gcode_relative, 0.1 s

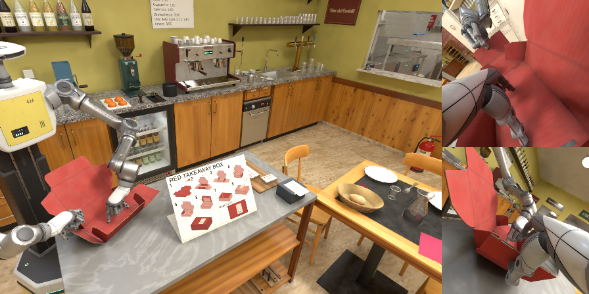R 587 -179 899, 0 46 -89, 0 89 46, 31, tips 14 18 122, 16 83 124, 7 47 80, -11 44 72. L 597 13 814, 0 -4 -100, 0 100 -4, 74, tips 8 14 131, 16 -104 136, 7 -47 80, -11 -44 71. Base. Camera 1434 -615 1723, -36 79 -49, 90 43 3

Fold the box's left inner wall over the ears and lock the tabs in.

T1 G91 G1 X0.1 Y11.2 Z7.3 A2.7 B0.0 C0.0 S29.4
T2 G91 G1 X0.0 Y0.0 Z0.0 A0.0 B0.0 C0.0 S74.3
T2 M100 (index) -0.1 -1.5 -0.5
